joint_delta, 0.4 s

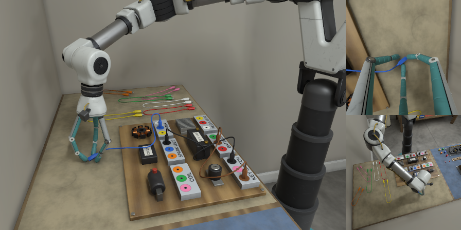R joints 77 46 -99 66 -94 61 -98, 645 -312 3, 14 0 -99, 50 -86 7, 26, tips 0 -20 201, 16 9 200, -18 10 200. Torso joints 466. Base. Camera 785 384 474, -48 -76 -44, -85 53 0

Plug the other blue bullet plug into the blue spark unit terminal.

R501500499501498500501493t500507499i500500500m504498500 B500500500
